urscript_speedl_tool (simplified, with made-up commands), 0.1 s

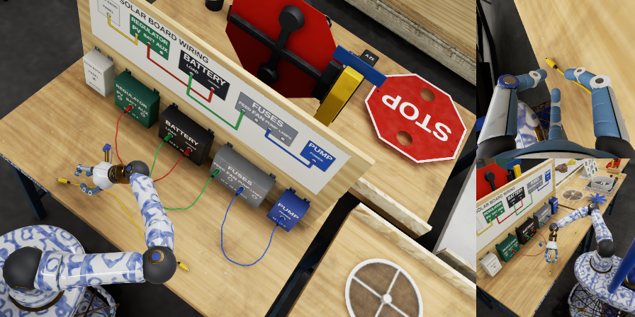R -220 1456 662, -71 68 18, 66 73 -17, 34, tips 0 -25 146, 22 12 146, -22 13 146. Base. Camera 1523, 18 86 47, 98 -21 0

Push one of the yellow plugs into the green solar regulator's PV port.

speedl(in_tool([-0.022, 0.012, 0.071, 0.02, -0.22, -0.20]), a=5)
rq_move(194)
set_thumb([0.000, 0.000, 0.000])
set_index([0.000, 0.000, 0.000])
set_middle([0.000, 0.000, 0.000])
set_base([0.000, 0.000, 0.00])
